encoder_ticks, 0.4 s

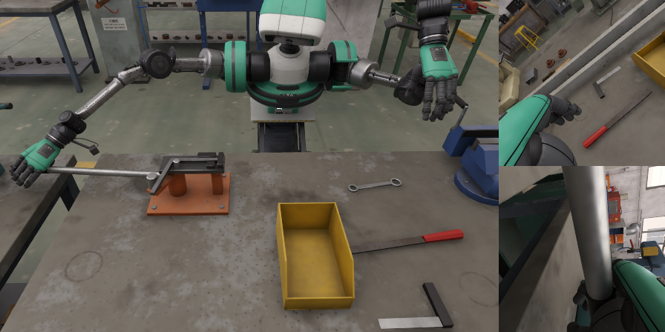R joints -39 123 -19 47 -111 -12 -139, 531 -839 48, 15 -69 -70, 98 1 20, 21, tips 14 29 124, 21 65 125, 4 65 125, -12 66 122, -27 68 109. L joints 104 38 -34 86 56 -115 26, 568 263 326, 0 0 -100, -100 0 0, 96, tips 15 12 123, 21 -106 124, 4 -106 125, -13 -107 122, -28 -104 102. Torso joints 162. Camera 1270 -168 707, -77 1 -64, 1 100 0
1601,3453,1835,2578,790,1911,463,21,14,29,124,21,65,125,4,65,125,-12,66,122,-27,68,109,3232,2482,1660,3024,2691,737,2344,96,15,12,123,21,-106,124,4,-106,125,-13,-107,122,-28,-104,102,162

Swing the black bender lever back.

1575,3477,1852,2576,800,1955,471,6,17,34,124,21,64,125,4,65,125,-12,66,122,-27,67,109,3232,2482,1660,3024,2691,737,2344,96,15,12,123,21,-106,124,4,-106,125,-13,-107,122,-28,-104,102,162
